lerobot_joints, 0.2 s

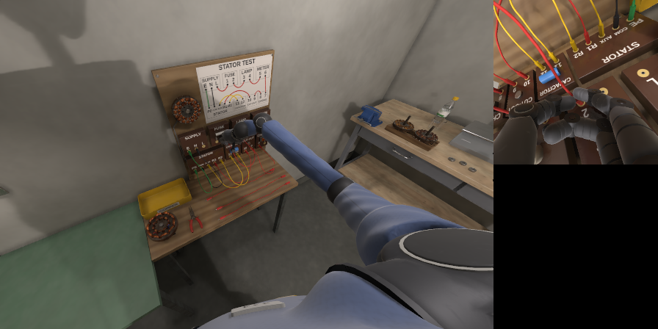R joints 38 33 -32 99 -57 -56 27, 951 -206 278, 70 12 -71, 21 91 36, 0, tips 0 -11 167, 15 4 171, -15 -25 120. Torso joints 933. Base. Head -20 45. Camera 133 -34 931, 66 -23 -72, -34 -94 0
{"j1.pos": 37.9, "j2.pos": 32.7, "j3.pos": -31.7, "j4.pos": 99.2, "j5.pos": -57.4, "j6.pos": -55.7, "j7.pos": 26.6, "grip.pos": 0, "thumb_x.pos": 0.0, "thumb_y.pos": -11.5, "thumb_z.pos": 166.6, "index_x.pos": 15.2, "index_y.pos": 4.2, "index_z.pos": 171.4, "middle_x.pos": -15.2, "middle_y.pos": -25.1, "middle_z.pos": 119.6, "t1.pos": 933.3, "forward.pos": 0.0, "left.pos": 0.0, "turn_left.pos": 0.0, "pan.pos": -19.6, "tilt.pos": 45.4}

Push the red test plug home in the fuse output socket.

{"j1.pos": 37.9, "j2.pos": 32.7, "j3.pos": -31.8, "j4.pos": 99.0, "j5.pos": -57.0, "j6.pos": -55.6, "j7.pos": 26.3, "grip.pos": 0, "thumb_x.pos": 0.0, "thumb_y.pos": -27.0, "thumb_z.pos": 168.6, "index_x.pos": 15.2, "index_y.pos": 10.7, "index_z.pos": 176.4, "middle_x.pos": -15.2, "middle_y.pos": -25.3, "middle_z.pos": 120.0, "t1.pos": 933.3, "forward.pos": -0.1, "left.pos": 0.0, "turn_left.pos": 0.0, "pan.pos": -19.6, "tilt.pos": 45.4}
